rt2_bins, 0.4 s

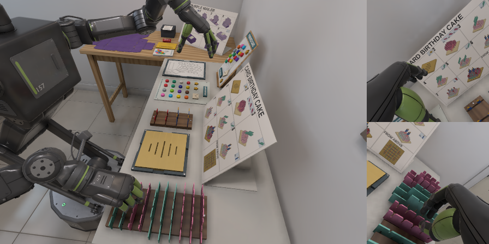R 507 -267 93, 26 3 -97, 96 13 26, 10, tips 15 34 124, 24 59 125, 6 59 125, -10 40 66, -21 39 60. L 580 189 323, 0 0 -100, -100 0 0, 96, tips 15 12 123, 21 -106 124, 4 -106 125, -13 -107 122, -28 -104 102. Base. Camera 667 -439 591, -13 70 -70, 97 22 5

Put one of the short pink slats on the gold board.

0 128 127 120 127 127 128 229 128 128 128 128 128 128 128 128 128 128 128 128 128 128 128 128 128 128 128 128 128 0 128 128 128 128 128 128 128 128 128 128 128 128 128 128 128 128 128 128
